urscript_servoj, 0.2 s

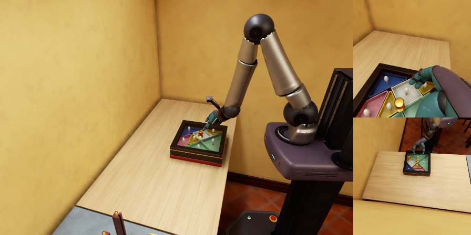R joints 19 34 -7 135 51 -35 42, 388 -249 167, 54 -12 -84, -29 -96 -5, 70, tips 15 4 124, 24 89 126, 7 89 125, -10 40 66, -21 39 60. Torso joints 757. Base. Camera 479 767 834, 6 -85 -52, -100 -6 -2
servoj([0.3282, 0.5975, -0.1222, 2.3575, 0.8940, -0.6178, 0.7247])
rq_move(69)
set_thumb([0.015, 0.004, 0.124])
set_index([0.024, 0.089, 0.126])
set_middle([0.007, 0.089, 0.125])
set_ring([-0.010, 0.040, 0.066])
set_little([-0.021, 0.039, 0.060])
set_torso([0.757])
set_base([0.000, 0.000, 0.0000])

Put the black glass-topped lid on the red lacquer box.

servoj([0.2829, 0.4060, -0.1362, 2.5250, 0.9568, -0.6173, 0.6688])
set_index([0.024, 0.090, 0.126])
set_base([0.000, 0.000, -0.0001])
